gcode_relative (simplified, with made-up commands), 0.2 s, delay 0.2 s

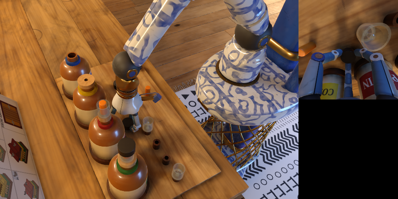R 514 -10 33, 0 1 -100, 78 62 1, 34, tips 0 -25 146, 21 12 146, -22 12 146. Base. Camera 718 446 744, -34 -55 -76, -88 47 5

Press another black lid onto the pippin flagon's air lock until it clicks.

G91 G1 X0.2 Y0.2 Z38.8 A0.0 B-0.2 C0.3 S19.3
